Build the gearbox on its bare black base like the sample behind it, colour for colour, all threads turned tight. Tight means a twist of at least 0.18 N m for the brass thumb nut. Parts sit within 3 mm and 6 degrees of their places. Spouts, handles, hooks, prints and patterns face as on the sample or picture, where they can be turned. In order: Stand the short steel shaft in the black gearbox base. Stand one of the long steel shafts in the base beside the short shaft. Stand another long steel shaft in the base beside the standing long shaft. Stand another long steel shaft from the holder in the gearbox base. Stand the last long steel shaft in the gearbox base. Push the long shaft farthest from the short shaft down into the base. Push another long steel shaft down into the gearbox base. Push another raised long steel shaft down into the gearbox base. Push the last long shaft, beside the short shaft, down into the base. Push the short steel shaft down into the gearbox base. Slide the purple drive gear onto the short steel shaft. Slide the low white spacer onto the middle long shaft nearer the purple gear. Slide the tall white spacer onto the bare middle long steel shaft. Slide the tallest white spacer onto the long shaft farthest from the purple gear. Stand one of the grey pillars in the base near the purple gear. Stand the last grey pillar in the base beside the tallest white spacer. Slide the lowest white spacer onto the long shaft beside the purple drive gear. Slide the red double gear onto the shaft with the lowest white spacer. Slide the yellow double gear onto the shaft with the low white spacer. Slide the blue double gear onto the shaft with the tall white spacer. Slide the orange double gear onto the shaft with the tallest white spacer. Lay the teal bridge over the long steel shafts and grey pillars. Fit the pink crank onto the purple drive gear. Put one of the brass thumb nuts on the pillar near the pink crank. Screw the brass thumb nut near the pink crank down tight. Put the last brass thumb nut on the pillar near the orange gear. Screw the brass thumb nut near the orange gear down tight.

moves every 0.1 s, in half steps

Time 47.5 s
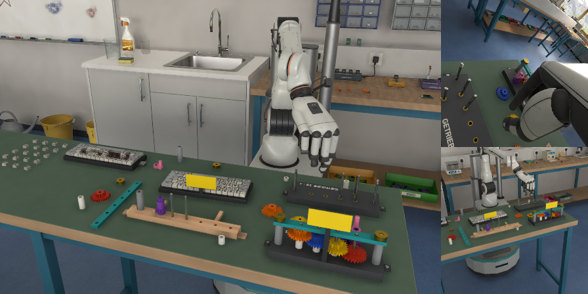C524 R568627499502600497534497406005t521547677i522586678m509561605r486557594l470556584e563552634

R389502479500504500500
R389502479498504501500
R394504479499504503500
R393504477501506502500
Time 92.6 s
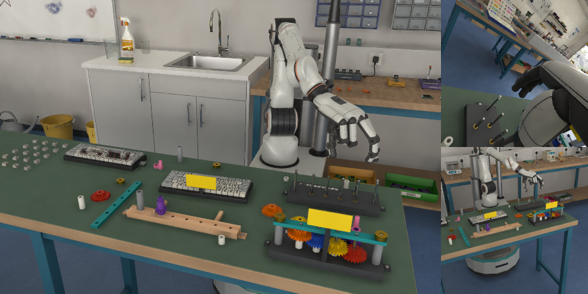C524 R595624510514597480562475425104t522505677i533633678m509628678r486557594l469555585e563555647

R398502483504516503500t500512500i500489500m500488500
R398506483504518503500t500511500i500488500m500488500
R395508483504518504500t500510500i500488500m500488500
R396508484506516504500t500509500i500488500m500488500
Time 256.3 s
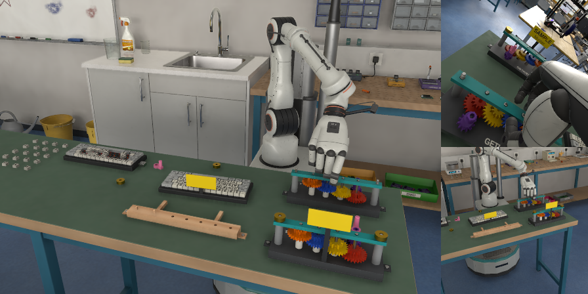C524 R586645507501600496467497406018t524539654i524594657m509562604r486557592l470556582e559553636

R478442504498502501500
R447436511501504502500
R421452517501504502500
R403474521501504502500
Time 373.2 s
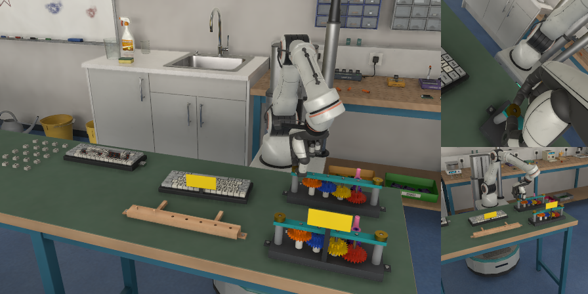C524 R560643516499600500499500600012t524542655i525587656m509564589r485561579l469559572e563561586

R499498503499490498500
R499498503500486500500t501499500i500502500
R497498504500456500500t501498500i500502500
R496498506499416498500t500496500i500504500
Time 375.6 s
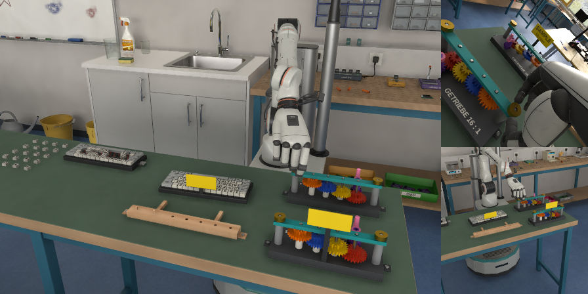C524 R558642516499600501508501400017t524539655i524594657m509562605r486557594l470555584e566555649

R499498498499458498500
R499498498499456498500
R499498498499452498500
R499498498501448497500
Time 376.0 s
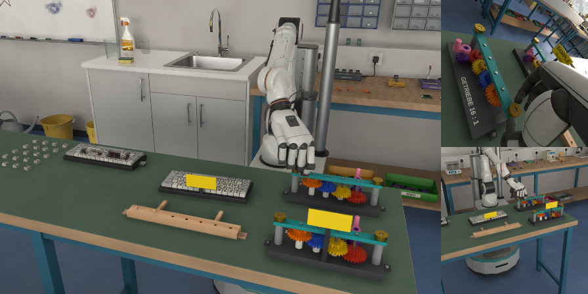C524 R558642516499600500542501409017t524539655i524594657m509562605r486557594l470555584e567554642

R499498498501448497500
R499500498501444497500
R502500499501432497500
R501500497502424499500
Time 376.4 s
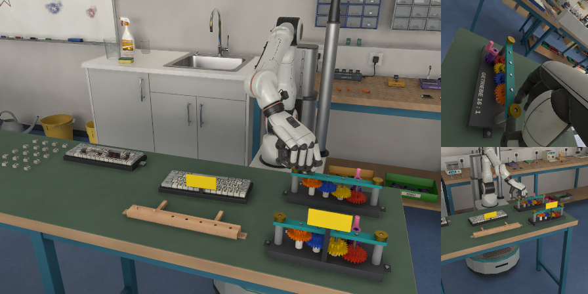C524 R558642515499600499579500439017t524539655i524594657m509562605r486557594l470555584e564552629

R502500499502416499500
R502500499504408498500
R501500502504404498500
R501502502504400500500
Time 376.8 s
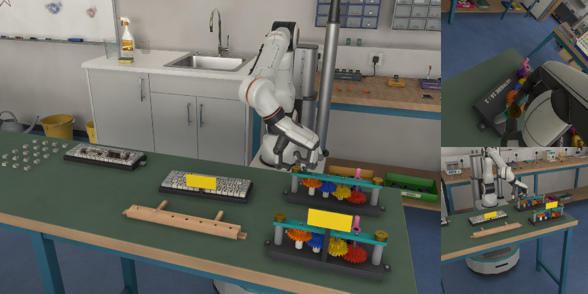C524 R559642515500600498600500505017t524539655i524594657m509562605r486557594l470555584e557554609

R503500501504416500500
R502500499504456500500
R500500500504488500500
R499500503
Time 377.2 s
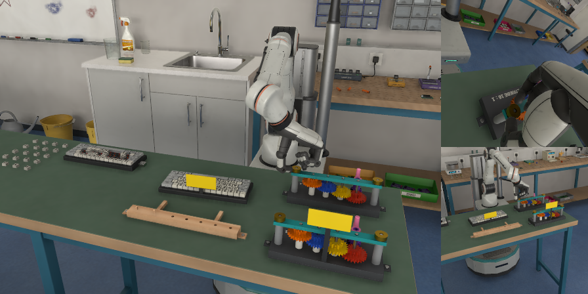C524 R559642515500600499594500534017t524539655i524594657m509562605r486557594l470555584e555556598

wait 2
Rt500502500i500498500
Rt500505500i501495500
Ri501495500
Rt500499500i501494500
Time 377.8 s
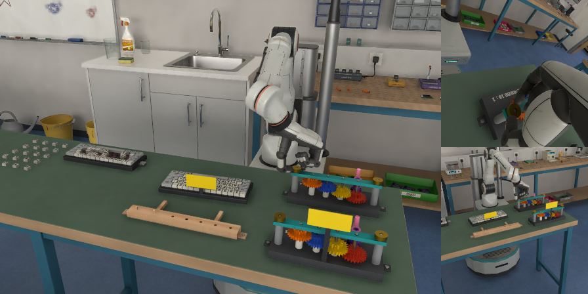C524 R559642515500600500594500533012t524542655i525590657m509562605r486557594l470555584e555557597

Rt500498499i500494499
Rt500504498i500495498m500500499r500500499l501500499
Rt501512496i501491495m500500496r500500496l501501496
Rt501514495i502489494m500500495r500500496
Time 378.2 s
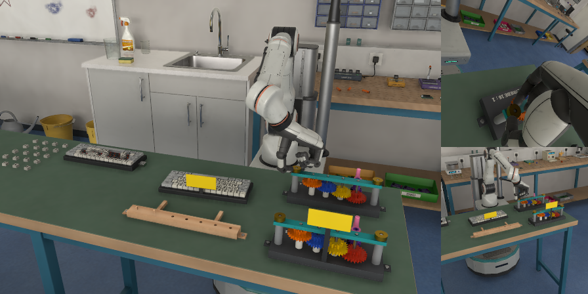C524 R559643515500600500594500533011t524542654i525587656m509562604r486557592l470556583e555557598

Rt501508497i501494497m500500495r500500496l501501496
Rt501506497m500500495r500500496l501501496
R499496503500502500500m500500496r500501496
R498496501500534500500m500500496r500501496l500501497
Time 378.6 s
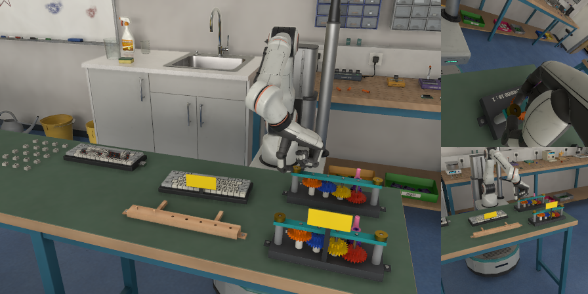C524 R559643515500600500594500533010t524543654i525587656m509562597r486557587l470557578e555557598

R496498502500576500500t501509498i502491497m500500496r500501496l500501497
R495496503498596501500t500510497i502490496m500500496r500501496l500501497
R495496503497600499500t501512496i502488495m500500496r500501496l500501497
R496498504496596500500t501514495i502486494m500501497r499501497
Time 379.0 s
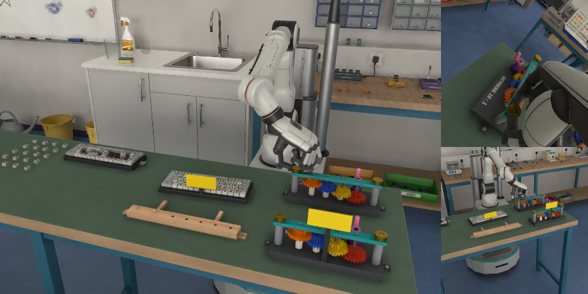C524 R559643515500600502595501469010t524544654i525587656m509562592r486558582l469558574e558553614

R496496504496590500500t502516494i503484493m500502498r499502498l500501498
R497496504496582500500t501517493i503483492m500502498
R497498504496570502500t502518492i503482490r500502499
R497498504496564502500
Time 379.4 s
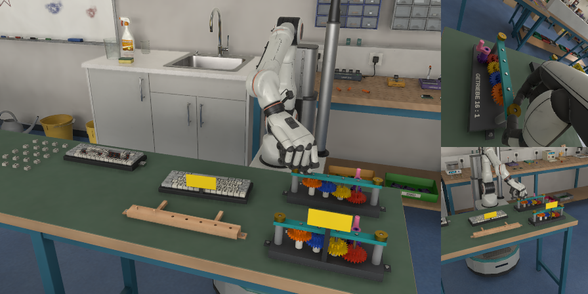C524 R558643515501600502560501420010t524544654i525587657m509564589r486560580l469559572e565552633

R497496504496560502500
R497496504498552501500
R497496504499546503500
R497496504499544503500
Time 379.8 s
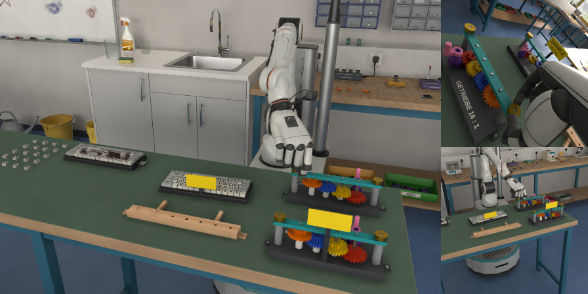C524 R558643515501600501523501403010t525545654i525587656m509564589r486561580l469559572e567554644

R498498505498542501500
R498498505498542501500
R498498505499542503500
R498496505499542503500
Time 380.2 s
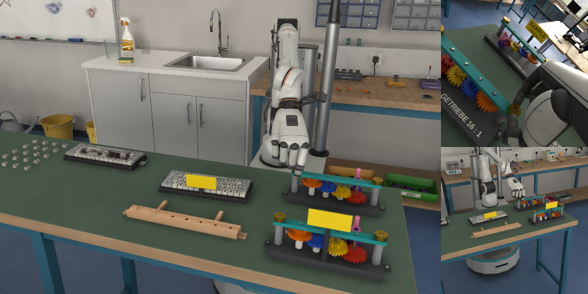C524 R558643516501600501491501400009t525545654i525587656m509564589r486561580l469559572e565555650

R497498504499540503500
R497498504500542500500
R500498504500546500500
R500498504501552502500
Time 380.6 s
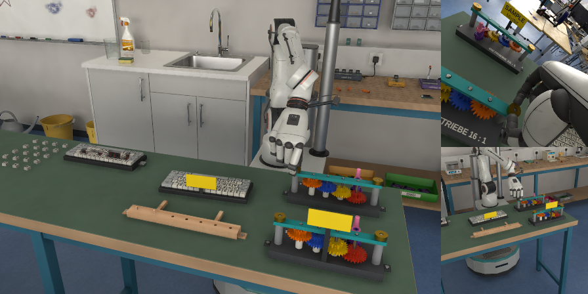C524 R558643516501600500459501409009t525545654i525587656m509564589r486561580l469559572e562555650

R498496505501556502500
R498496505501562502500t500517493
R500498504501578502500
R500498504501592502500
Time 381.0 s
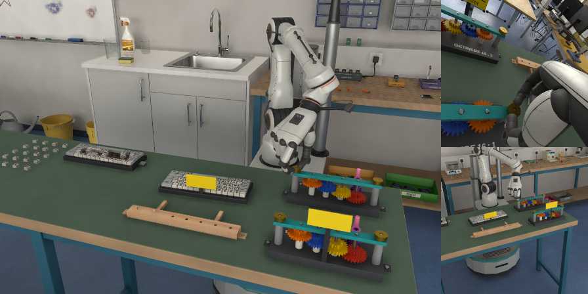C524 R558643516501600500420500440010t526545654i525587656m509564589r486561580l469559572e559553640

R500496504503598501500
R500496504502600499500
R500496504502602499500
R500496504504602498500
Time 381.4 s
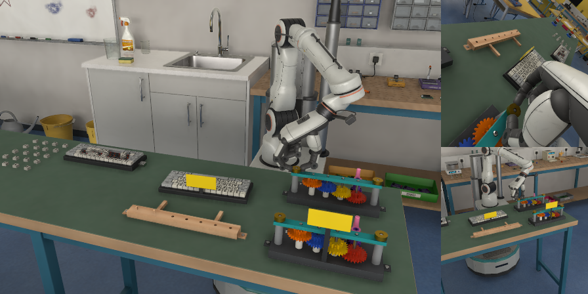C524 R558643517500600499401500511010t524544655i525587656m509564589r486561580l469559572e565552616

R502498504504600498500
R503498505504602498500
R502498504502602499500
R500498500502592499500
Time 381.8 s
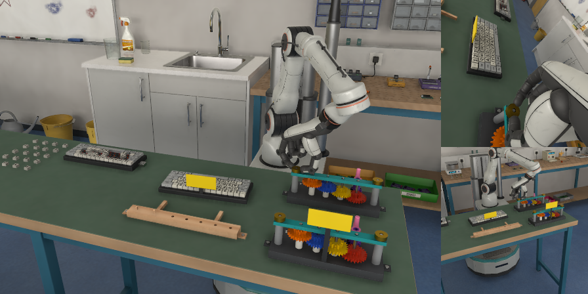C524 R559642517499600499436500577010t518544655i525585656m509564589r486561580l469559572e567557596

R500498500501554497500t508518492i503484492
R498498501501518497500
Rt511518493
hold
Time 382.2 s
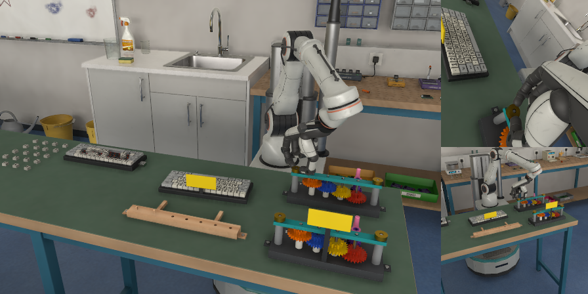C524 R559642517499600500456499590009t517544654i525585656m509564589r486561580l469559572e567559591

R498498501499510498500
R500498500499544498500
R500500500499568498500
R499500498501550497500t512518492
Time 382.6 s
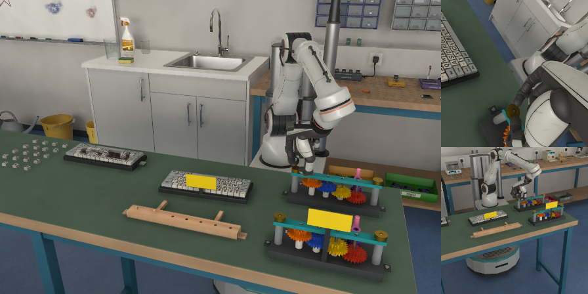C524 R560642517499600500482500598009t517544654i525585656m509564589r486561580l469559572e565560587

hold
R493498499500504500500
hold
Rt508513495i502489495
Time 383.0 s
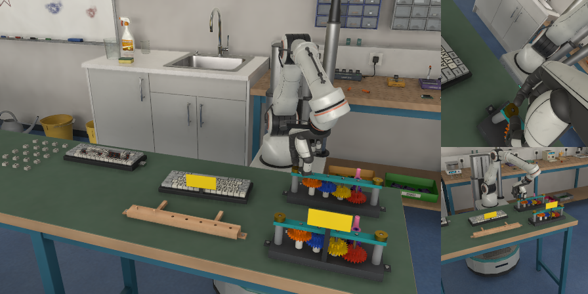C524 R560642517500600500490500600008t519545655i525585655m509564589r486561580l469559572e564561586

Rt502504499i500497499
Rt500499500i500501500
Rt501498500i500501500
R494500501t502497500i500501500
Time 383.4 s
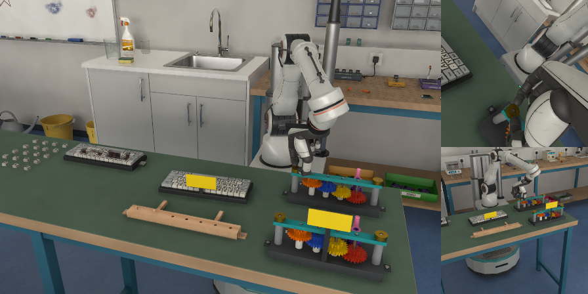C524 R560642517500600500490500600011t517544655i525587656m509564589r486561580l469559572e564561586

Rt501497500i500501500
Rt501495500i499505499m500499503r500499502l500499502
Rt504496500i499506499m500498509r500499505l501498505
Rt504499500i499505500m500497511r500498505l501496506
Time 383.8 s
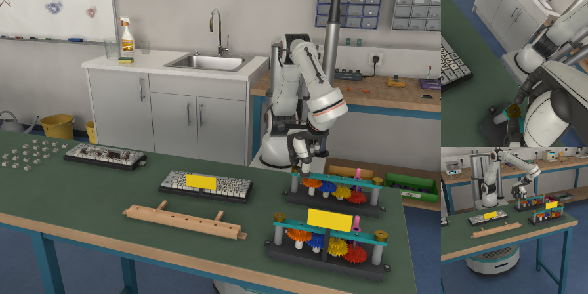C524 R559642516500600500490500600018t521538655i524593655m509562595r486560583l469558575e564561586

Rt504501500i500502501m500499510r500498509l501498507
Ri500500501m500500507
Rr500499507l500501504
Rm500500503r500500503l501500502
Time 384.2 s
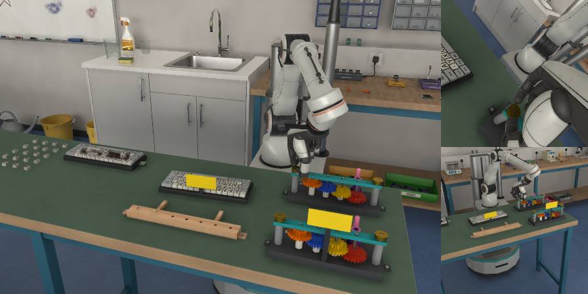C524 R559642516500600500490500600017t524539655i524594656m509561604r486557592l469556582e564561586

Rr500500502l501500502
Rl501500502
R499498503500490500500l500499502
R497498504500452500500
R496498506498414501500
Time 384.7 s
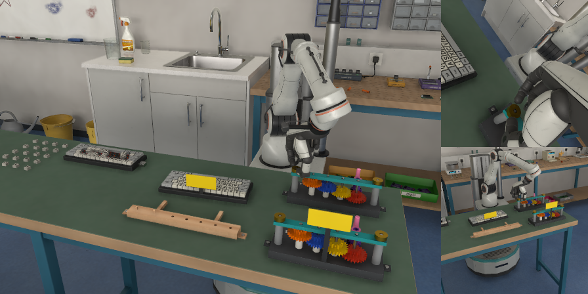C524 R559643516500600500475500597017t524539655i524594656m509561605r486557593l470555585e565560588

R498498505498400501500
R496498504498396501500
R495498503501398502500
R496496504499396503500
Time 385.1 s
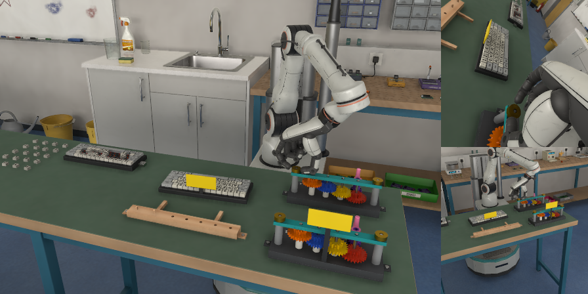C524 R559643517501600501414500552017t524539655i524594656m509561605r486557593l470555585e567555603

R496496502498398501500
R496496502498396501500
R496498500498396501500
R496498502497398499500
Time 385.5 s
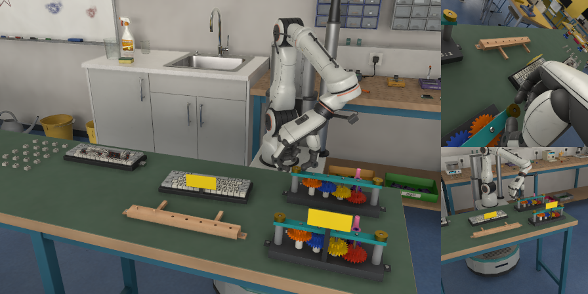C524 R558643517500600502403500476017t524539655i524594656m509561605r486557593l470555585e562552626

R496496502496402500500
R497496499496408500500
R497496499496442500500
R497496499495480498500
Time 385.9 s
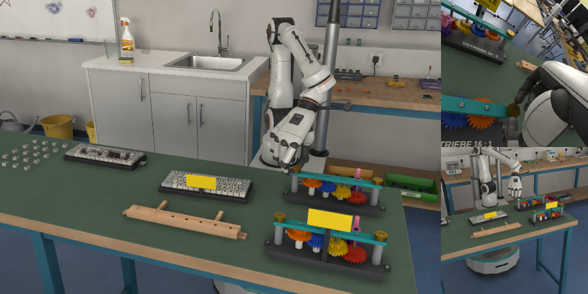C524 R557642516499600501435501424017t524539655i524594656m509561605r486557593l470555585e560554644

hold
hold
hold
R499500503500500500500
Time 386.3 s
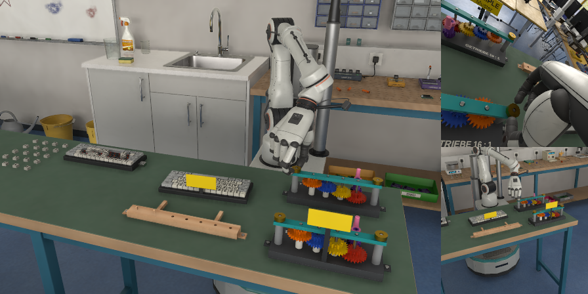C524 R558642516500600500436500423017t524539655i524594656m509561605r486557593l470555585e560554645

Rt500505500i500495500
hold
Ri501495500
Rt501497500i501495500
Rt500500499i500498499
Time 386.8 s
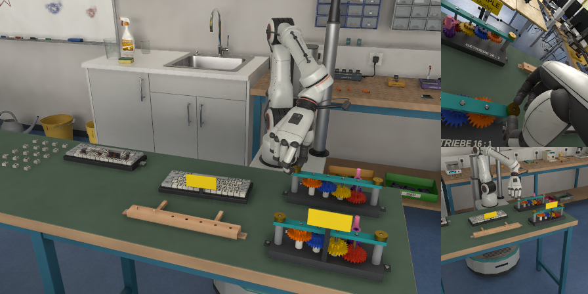C524 R558642516500600500436500423012t524541655i525589657m509561605r486557593l470555585e559554646

Rt501508497i501492496m500501497r500500497l501501497
Rt502515494i503486493m500499495r500500496l501501496
Rt502517493i503483492m500500495r500500496
Ri503484492m500500495r500500496l501501496
